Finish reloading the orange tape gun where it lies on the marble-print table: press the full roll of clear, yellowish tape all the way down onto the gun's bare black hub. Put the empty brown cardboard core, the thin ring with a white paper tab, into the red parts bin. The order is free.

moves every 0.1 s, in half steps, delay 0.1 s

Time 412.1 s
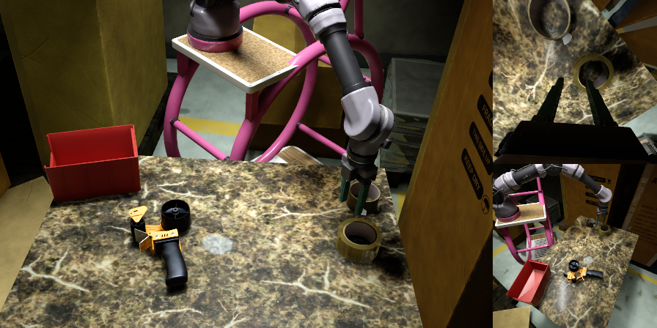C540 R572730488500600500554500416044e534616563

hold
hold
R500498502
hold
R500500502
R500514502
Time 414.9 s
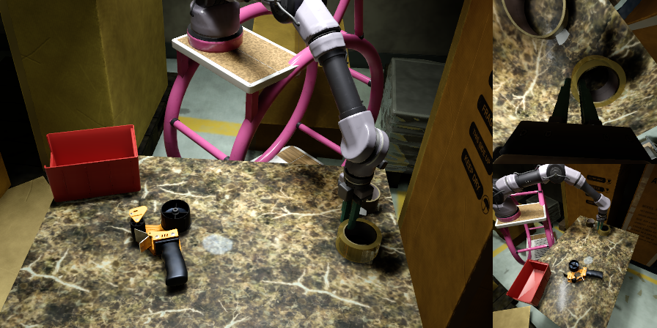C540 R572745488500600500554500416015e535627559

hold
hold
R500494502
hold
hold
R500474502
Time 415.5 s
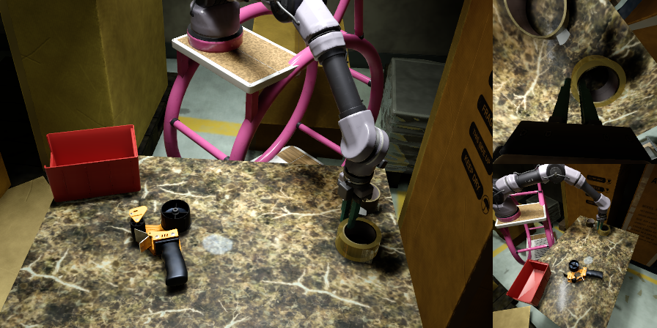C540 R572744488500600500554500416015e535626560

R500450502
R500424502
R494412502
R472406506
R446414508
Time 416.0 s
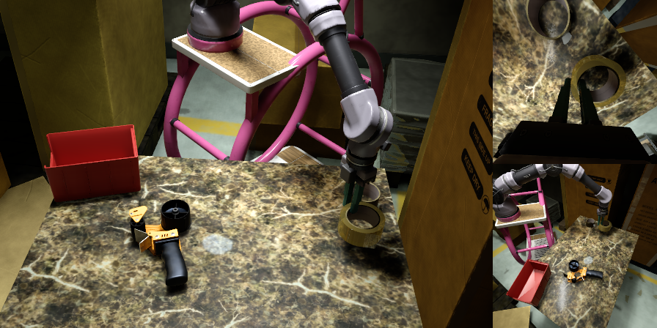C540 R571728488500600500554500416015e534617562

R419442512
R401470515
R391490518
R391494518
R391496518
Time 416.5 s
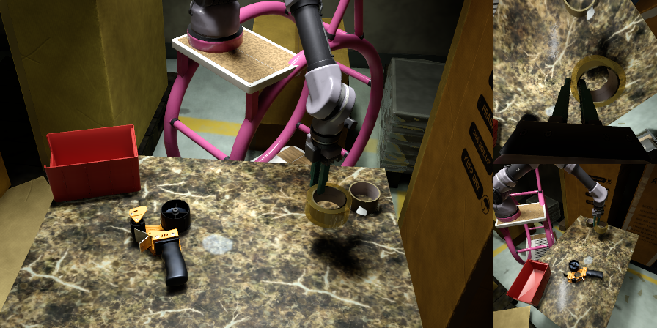C540 R547718491500600500554500416015e521599565

R391496518
R391496516
R391496516
R391496518
R391496518
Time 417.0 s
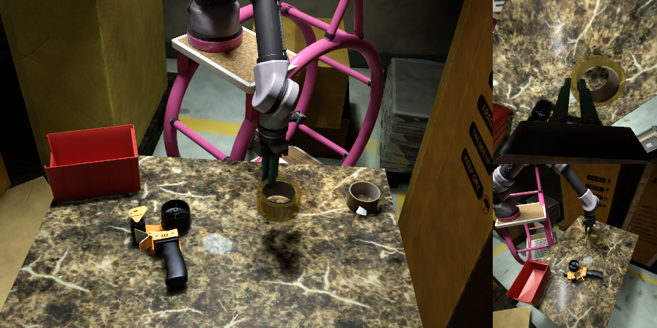C540 R518719495500600500554500416015e506590566

R391496516
R391496516
R391496518
R391498518
R391496516
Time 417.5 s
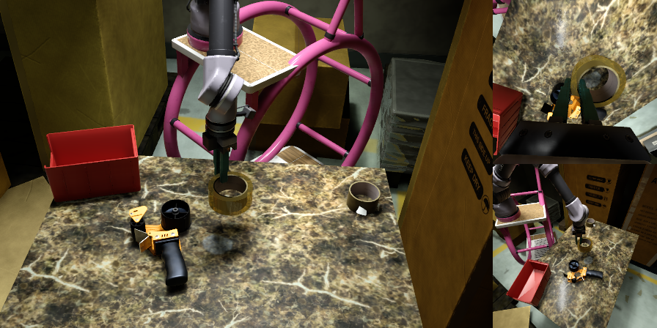C540 R489719500500600500554500416015e489585567

R393496516
R395500516
R403506515
R423518512
R447526510
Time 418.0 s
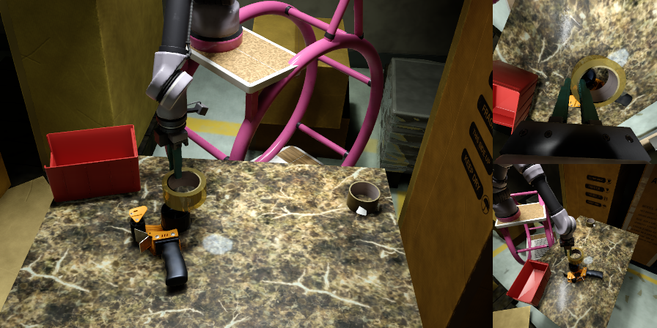C540 R461720504500600500554500416015e473584568

R470528506
R488522503
R498512502498500500500
hold
hold
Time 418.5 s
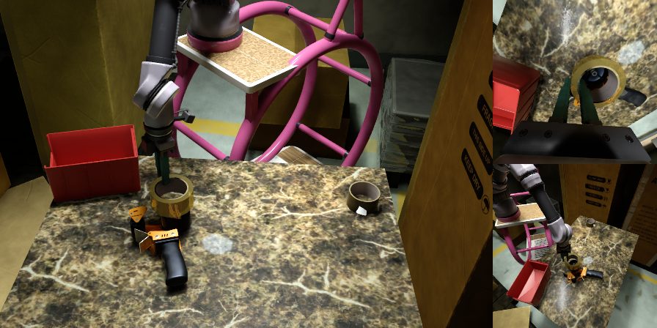C540 R456726505500600500554500416015e468587565

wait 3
R504496500
hold
R502498500
hold
hold
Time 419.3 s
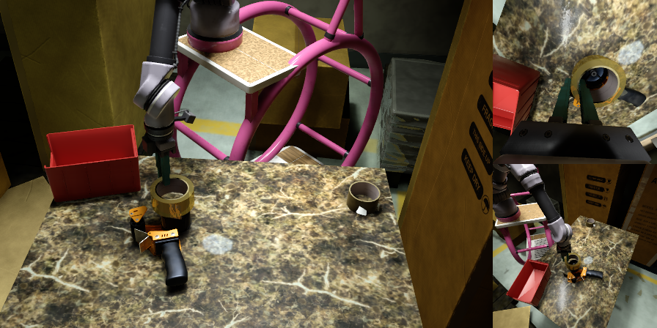C540 R456726504500600500554500416015e468588565

hold
R504500500
R506504498
R508506497
R508504497
R506506500
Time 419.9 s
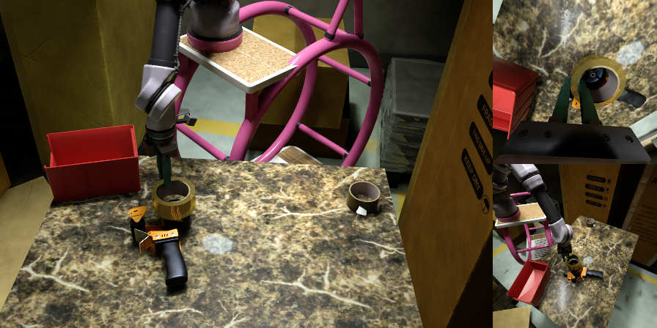C540 R457728504500600500554500416015e469589564

R502506500
R500508500
R500508500
R502508502
R502508502
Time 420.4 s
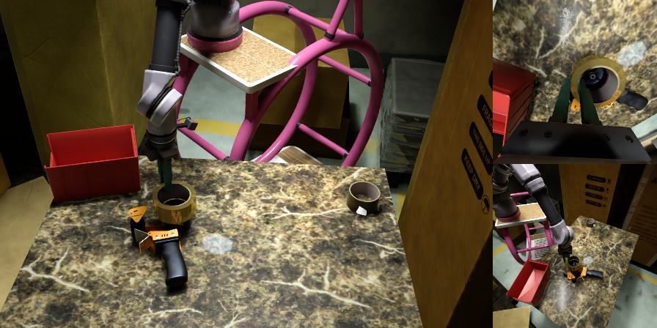C540 R457731503500600500554500416015e469591563

R502508502
R500508502
R500506502
R502506502
R502508500
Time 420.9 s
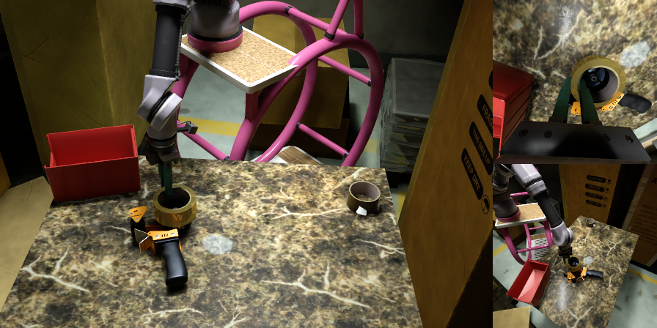C540 R457734503500600500554500416015e468593561

R502508502
R500508502
R500508502
R500508502
R502506502
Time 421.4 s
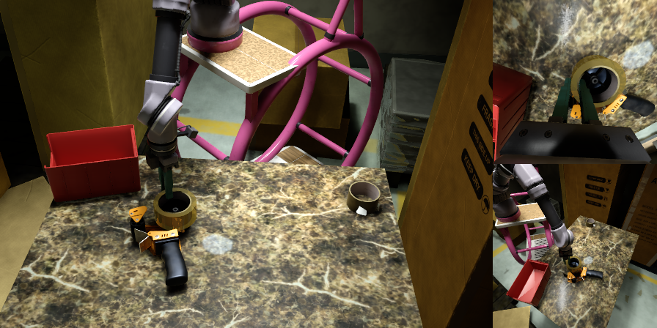C540 R457737503500600500554500416015e468595560

R502506502
R500504500
R500504500
R500504502
R502506502
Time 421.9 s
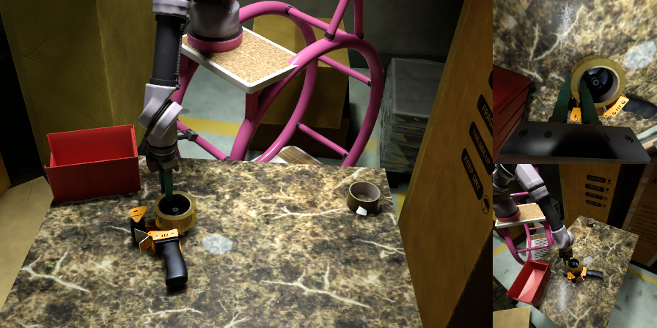C540 R457739503500600500554500416015e468596559

R502506502
R500496502
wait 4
R502496502
R502496502500500500512
R502498502
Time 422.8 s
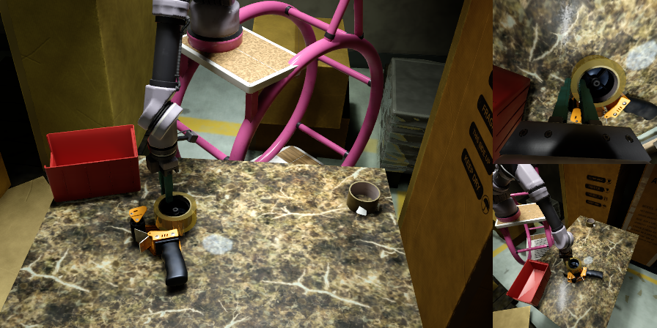C540 R457740503500600500554500416015e468597559

hold
hold
hold
hold
hold
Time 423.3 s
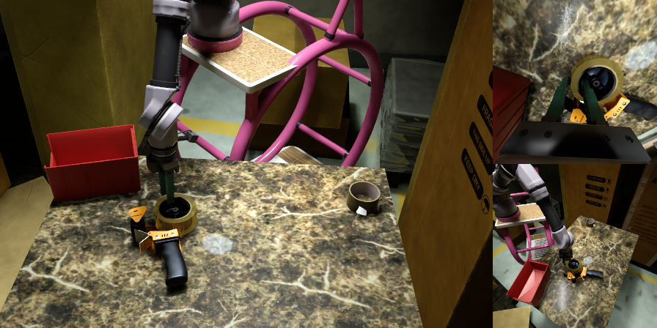C540 R457740503500600500554500416027e468597559

R500488502
R500476502500500500540
R504470496500500500540
R509474489500500500522
R517484479
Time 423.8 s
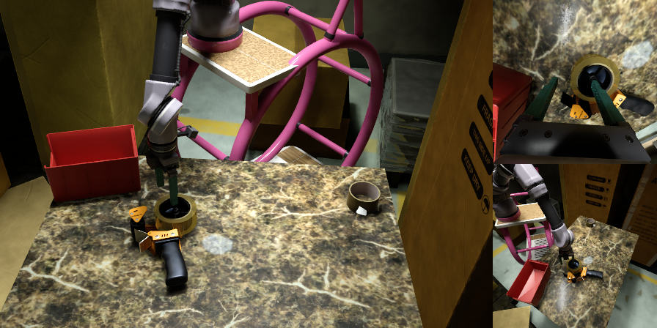C540 R458736502500600500554500416079e468595560

R522494470
R522502466
R520506469
R515510479
R509512489
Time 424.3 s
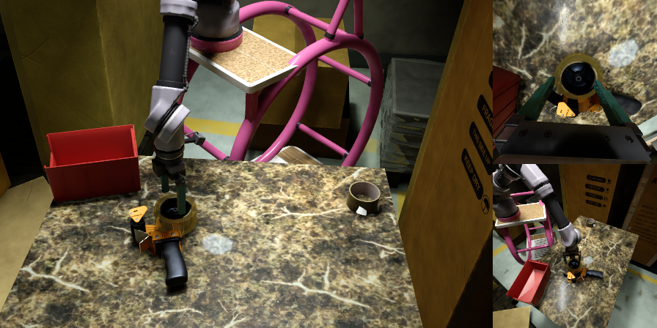C540 R463736495500600500554500416080e472598558

R504508496
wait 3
R500498502
hold
R498500504
hold
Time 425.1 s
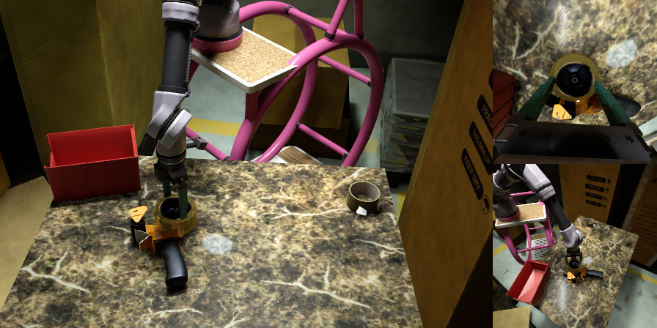C540 R463738494500600500554500416080e473600556

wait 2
R500500502
R500506502
R500510502
R502512502
R502516502
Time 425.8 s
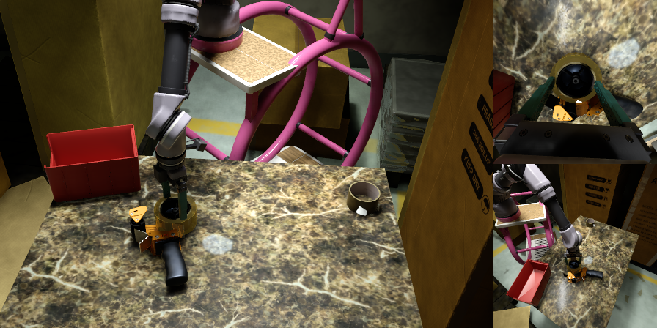C540 R463739494500600500554500416080e472601556

R502522502
R502528502
R502530502
R502534502
hold
R502536502
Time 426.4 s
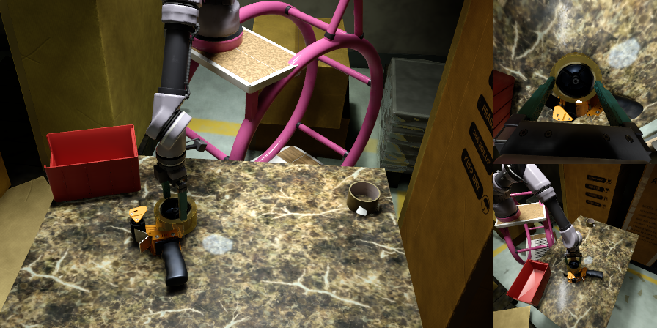C540 R463739494500600500554500416080e472601555

R502538502
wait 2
R502490500
R506478502
R525454506
R547440517498500500460
R576448521498498500460
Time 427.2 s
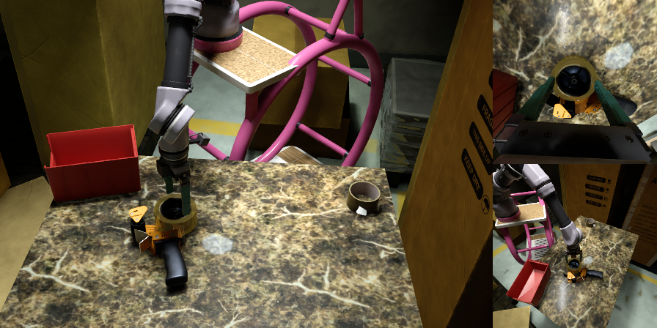C540 R466733495500600500554500416080e474598557

R594478527500498500460
R606496528
R606500528500496500483
R606502530500494500500
R606500530500494500500
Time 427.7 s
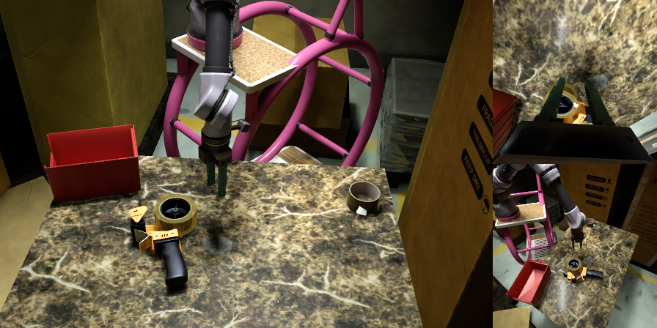C540 R492729501500600500556500417040e489590562

R608498530500496500500
R606500530500496500500
R606502530500496500500
R604502529500496500500
R606500528500494500500
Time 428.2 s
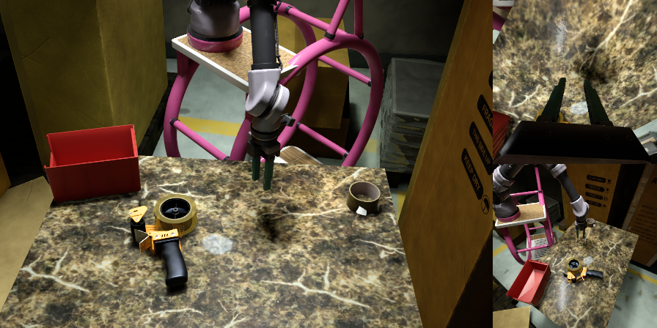C540 R520730509500600500559500419036e506589566

R606500528500494500500
R606500530500494500500
R604502531
R604502531500496500500
R604500529500496498500
